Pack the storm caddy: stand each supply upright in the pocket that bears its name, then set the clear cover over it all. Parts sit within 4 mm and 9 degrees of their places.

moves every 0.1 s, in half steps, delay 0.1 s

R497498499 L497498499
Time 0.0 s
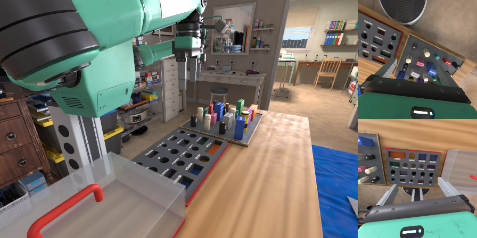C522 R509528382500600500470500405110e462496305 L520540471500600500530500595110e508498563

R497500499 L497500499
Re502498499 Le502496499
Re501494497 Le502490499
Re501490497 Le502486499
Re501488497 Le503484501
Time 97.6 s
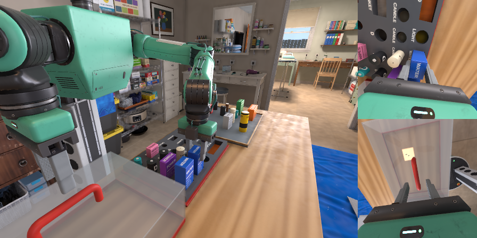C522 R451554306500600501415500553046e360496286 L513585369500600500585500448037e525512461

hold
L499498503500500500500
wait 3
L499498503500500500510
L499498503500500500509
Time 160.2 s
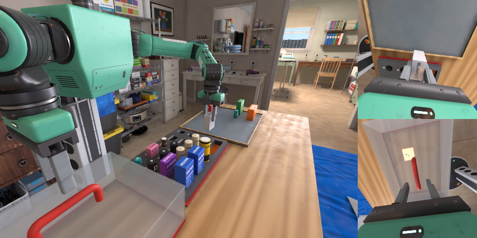C522 R451554306500600500415500553046e360495286 L530581433500600500582500443032e530509523

L416500433500496500500
L417504434
L428506443498498501500
L442510456
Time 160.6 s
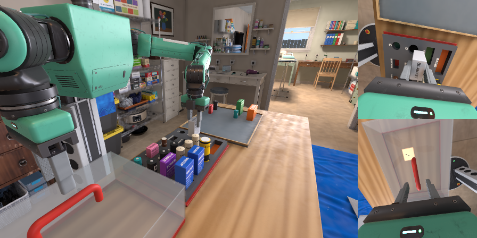C522 R451554305500600501415500553046e360495286 L511581417500600500583500445032e532513506

L463514473498498501500
L479514488
L492508497
hold
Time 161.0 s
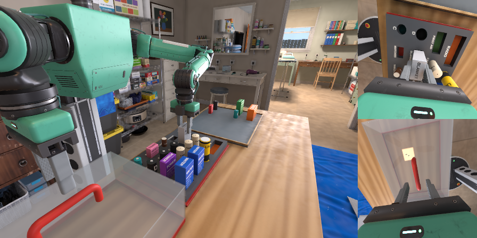C522 R451554306500600501415500553046e360495286 L504585412500600500584500446032e532516501

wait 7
L499498503
hold
hold
L499500503
L499504503502500499500
L499508503
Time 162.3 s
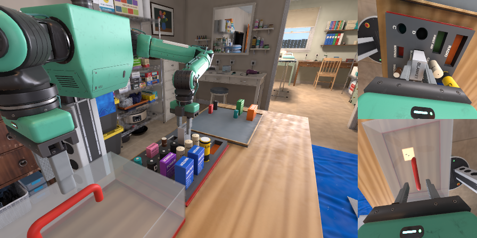C522 R451554306500600501415500553046e360495286 L505585412500600500584500446031e532516501

L498508501
L499510503e500500496
L499510503
L499508503
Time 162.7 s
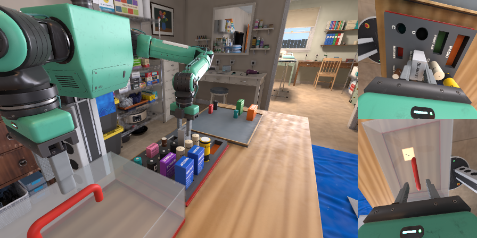C522 R451554305500600501415500553046e360495286 L505588412500600501584500446032e532516500

L499508503
L499510503
L499510503
L499510503
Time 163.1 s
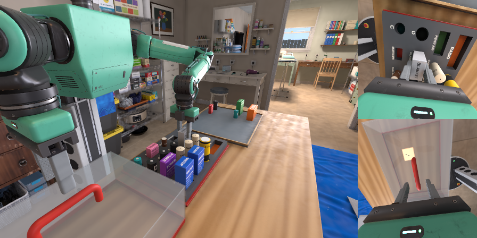C522 R451554306500600501415500553046e360495286 L505590412500600500584500446031e532518500

L499510503
L499508503
L499504503
hold
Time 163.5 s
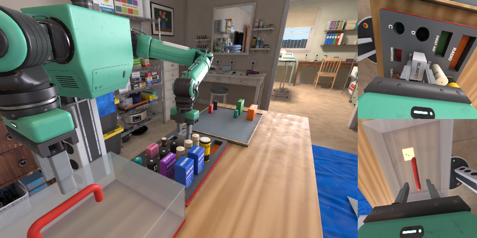C522 R451554306500600500415500553046e360495286 L505592412500600500584500446032e531519500

hold
L499500503500500500510
L499500503500500500508
hold
hold
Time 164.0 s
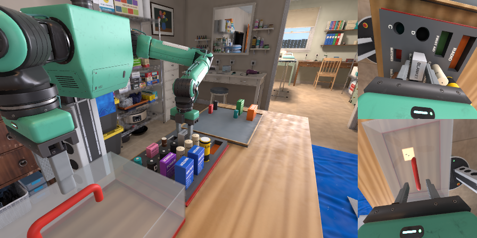C522 R451554305500600501415500553046e360495286 L505592412500600500584500446039e531519500

hold
hold
L498488501
L499476503
L502456508
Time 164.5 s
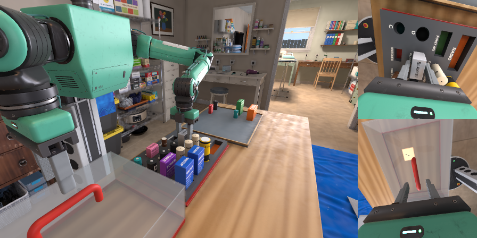C522 R451554305500600501415500553046e360495286 L505590412500600500584500446040e532518500

L506440519500498500500
L518436544
L528444571
L535460587500498500500e492462594
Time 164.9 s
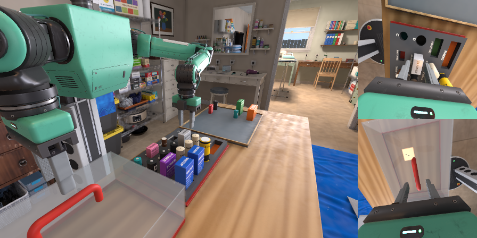C522 R451554305500600501415500553046e360495286 L509577421500600500584500446040e532510511

L540478596500498500496
L541490600500498500500
L539498601
L540502598502498499500
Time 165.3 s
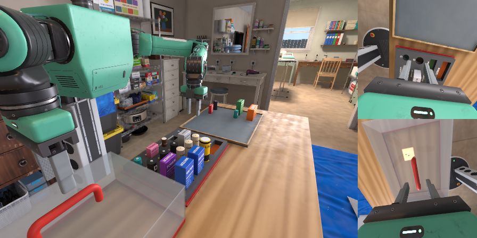C522 R451554306500600501415500553046e360495286 L518574442500600500585500448036e526506535

L540506598502496499500
L541508600e453486590
L541508600500498500500
L540506598500498500500
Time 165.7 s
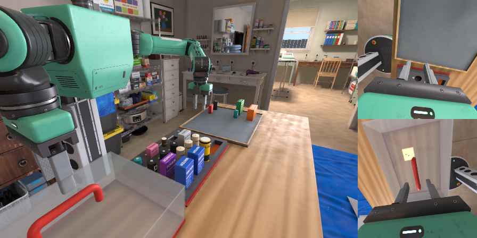C522 R451554306500600501415500553046e360496286 L528576464500600500586500449036e516503555

L540508598500496500500
L540508598
L540508598502498499500
L540510598502498499500e450488549
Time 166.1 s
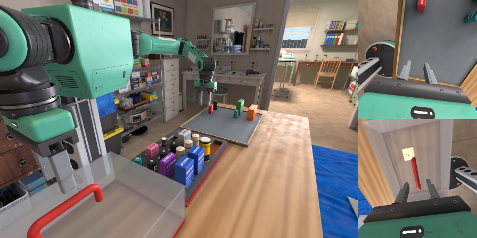C522 R451554306500600500415500553046e360496286 L537578485500600500587500451036e503503570

L539512599
L540514596500498500500
L538516593500496500500
L533516582
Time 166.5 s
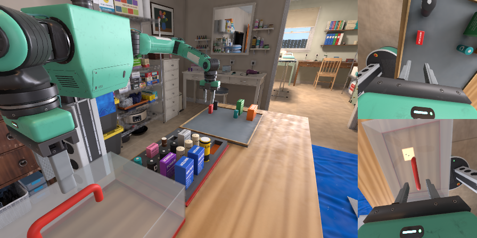C522 R451554306500600500415500553046e360495286 L546581504500600500588500452036e495501578

L525516565502498499500
L517516543
L507514521
L502506510
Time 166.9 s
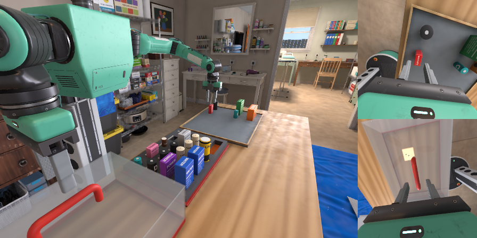C522 R451554306500600500415500553046e360495286 L551585516500600500589500454036e489502581

L499500503
hold
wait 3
L499498498
hold
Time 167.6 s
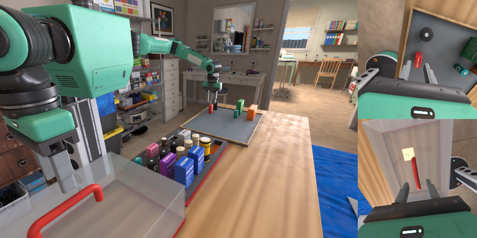C522 R451554306500600500415500553046e360495286 L551586517500600501589500454036e489502581

L497498499
hold
hold
L498510501
L500522500
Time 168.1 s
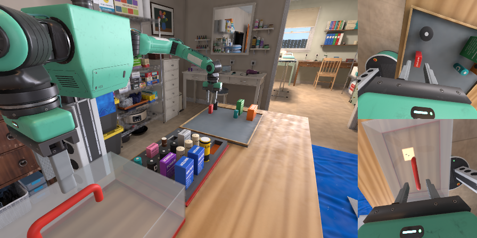C522 R451554306500600500415500553046e360495286 L551586516500600501589500454036e490502581

L500534500499498498500
L500542500
L498536501e515504489
L496522502
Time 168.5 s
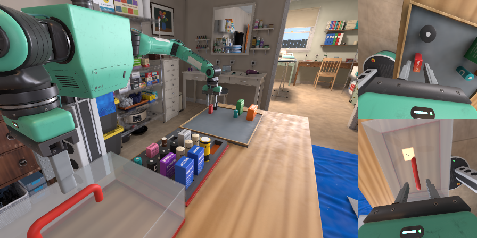C522 R451554306500600500415500553046e360495286 L551594516500600500589500454036e492504580

L498508501
hold
hold
L500498500498500501480
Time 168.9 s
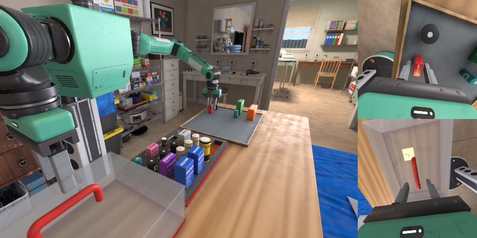C522 R451554306500600500415500553046e360495286 L551596516501600500589500454036e492504579

hold
L498498501500500500500
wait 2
L498498501500500500496
hold
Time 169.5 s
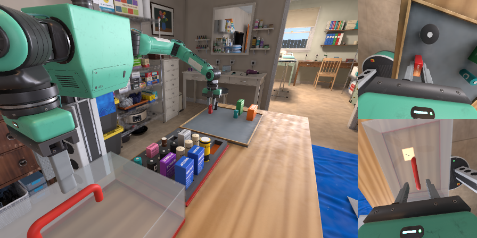C522 R451554306500600500415500553046e360495286 L551596516500600500589500454019e492504579

hold
L498488501
L496476495
L486468478
L472466458500502500500
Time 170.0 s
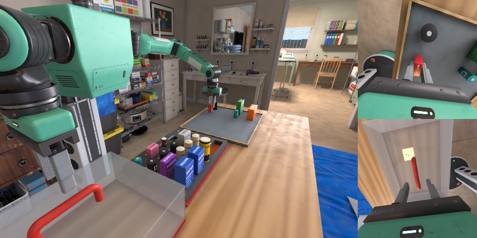C522 R451554306500600500415500553046e360495286 L550592514500600500589500454019e491503580

L459470433
L449476418500502500500
L443482409
L443488409500502500500e543502465
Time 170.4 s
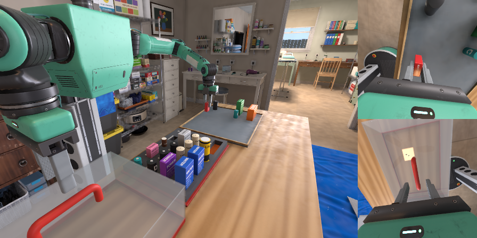C522 R451554306500600500415500553046e360495286 L541587500501600500588500453019e494503578

L442490408500504500500
L445490409
L443492409499502503500
L443492409498504501500
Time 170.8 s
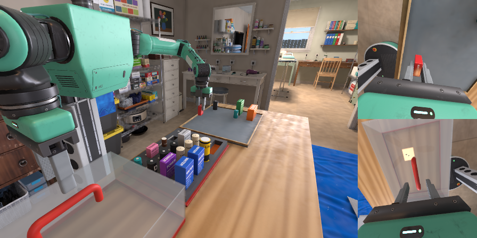C522 R451554306500600500415500553046e360495286 L527585477500600501587500451019e507506566

L442494408e557514428
L443496409500502500500e558512421
L443496409
L443496409500504500500
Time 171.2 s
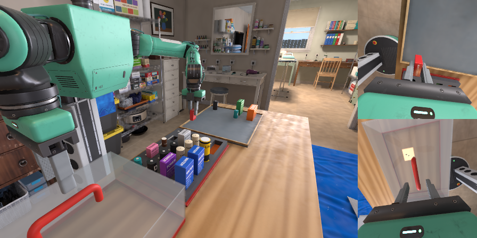C522 R451554306500600500415500553046e360495286 L514584456500600501586500450019e520509548

L443498409498504501500
L443500409
L444502411498502501500e532520393
L445506413500504500500
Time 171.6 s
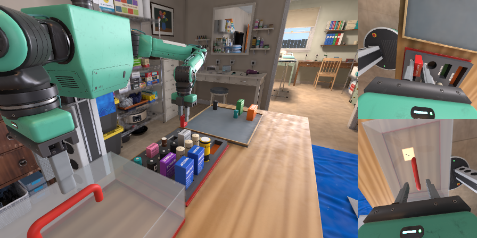C522 R451554306500600500415500553046e360495286 L502584436500600500585500448019e529514525

L453512425
L460516441498502501500
L475516465
L489516485
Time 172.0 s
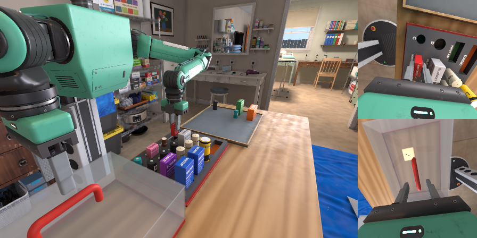C522 R451554305500600501415500553046e360495286 L493587422500600501584500446019e531520508

L496510495
L498502501
hold
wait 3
L500498504
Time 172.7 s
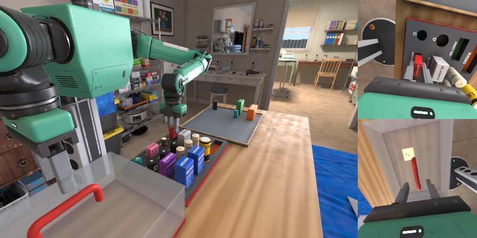C522 R451554305500600501415500553046e360495286 L493589422500600500584500446019e531521507

hold
hold
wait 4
L499500503
L499504503
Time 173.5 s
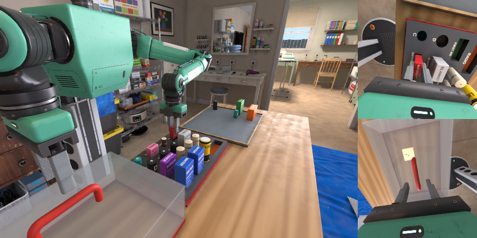C522 R451554305500600501415500553046e360495286 L493589422500600500584500446019e531521507

L499508503501500502500
L499510503
L499510503
L499510503
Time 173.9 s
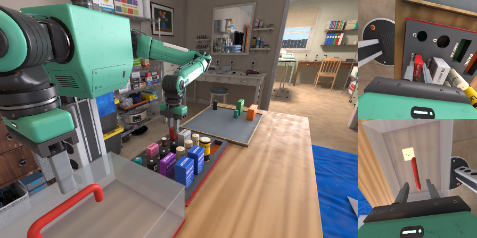C522 R451554305500600501415500553046e360495286 L493591422499600501584501446019e530522507

L499510503
L499510503
L499508503
L499508503
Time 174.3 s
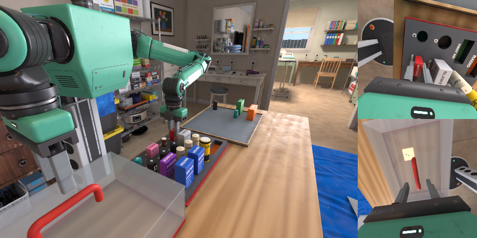C522 R451554305500600501415500553046e360495286 L493593422499600501584501446019e530523507

L499510503
L499510503
L499508503
hold
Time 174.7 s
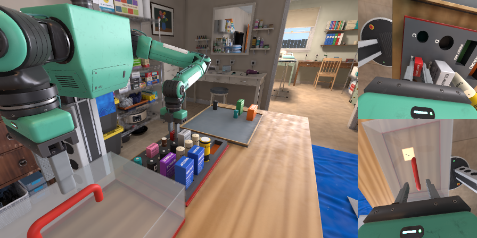C522 R451554305500600501415500553046e360495286 L493596422499600501584501446019e529525507

L499502503
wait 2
L499502503500500500510
L499502503500500500509
hold
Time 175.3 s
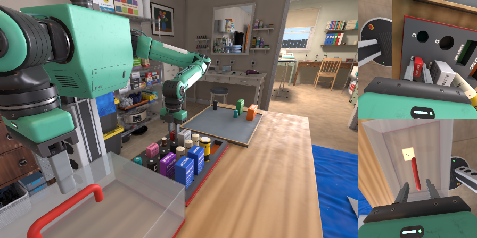C522 R451554306500600501415500553046e360495286 L493596422499600501584501446029e529525507

L496498502
hold
hold
L499496503
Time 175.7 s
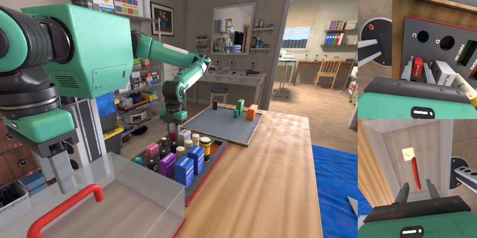C522 R451554305500600501415500553046e360495286 L493596422499600501584501446028e529525507

L499488503
L501476502
L504456505
L510438508e510460513
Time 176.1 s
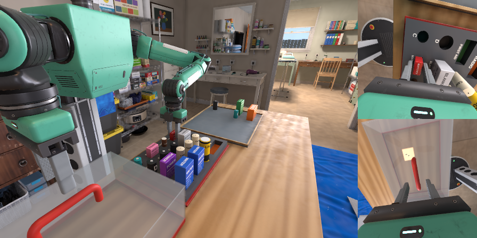C522 R451554306500600501415500553046e360495286 L493594422499600501584501446028e530524507

L532432523e508450532
L556434536e503448556
L573456550e496458572
L583480557
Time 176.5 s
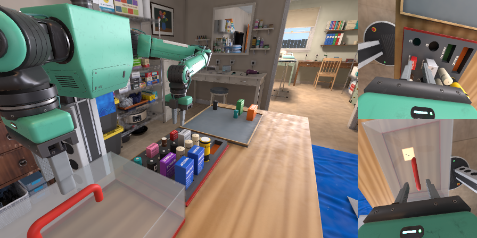C522 R451554305500600501415500553046e360495286 L503578428499600500584501446028e531511519

L588492559499500498500
L591494560499500498524
L588498559
L587498557
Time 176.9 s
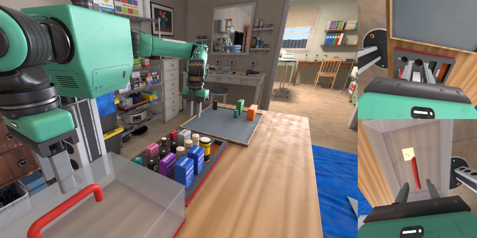C522 R451554306500600501415500553046e360495286 L523577440499600500584501446047e526508535

L588496559
L589496560e484482538
L589496560
L590496558
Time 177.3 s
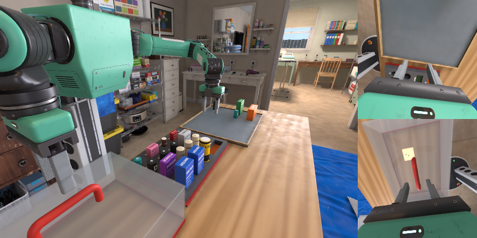C522 R451554306500600501415500553046e360496286 L540577451499600500584501446052e523506542

L587496557
L588496559
L588498559
L588500559
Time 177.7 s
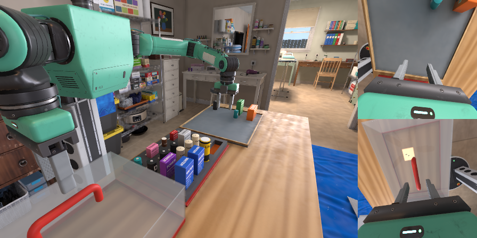C522 R451554306500600500415500553046e360496286 L563576465499600500584500446052e520505548

L588500559501500497500e504494494
L587500557
L587500557
L586504558
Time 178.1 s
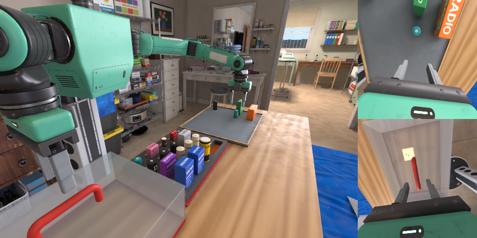C522 R451554306500600500415500553046e360495286 L584576477500600500584500446052e521504546

L586506558
L584508554
L572512546
L557516538
